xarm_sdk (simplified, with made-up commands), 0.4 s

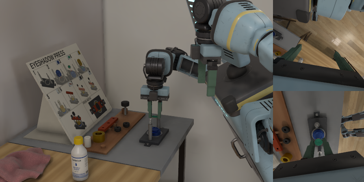R 383 -229 99, 0 0 -100, -96 26 0, 27. L 283 231 370, 0 0 -100, 0 100 0, 110. Base. Camera 519 1249 693, -4 -95 -31, -100 4 -1
right.set_servo_cartesian([383.4, -228.9, 98.7, -179.9, 0.0, -105.3])
right.set_gripper_position(208)
left.set_servo_cartesian([283.1, 230.7, 370.3, -180.0, 0.1, -179.9])
left.set_gripper_position(850)
base.move(0.0, 0.0, 0.0)

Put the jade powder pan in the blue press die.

right.set_servo_cartesian([383.8, -229.0, 88.3, -180.2, -0.1, -105.3])
right.set_gripper_position(183)
left.set_servo_cartesian([283.7, 231.3, 370.0, -180.0, 0.1, -179.9])
base.move(-0.2, 0.0, 0.0)
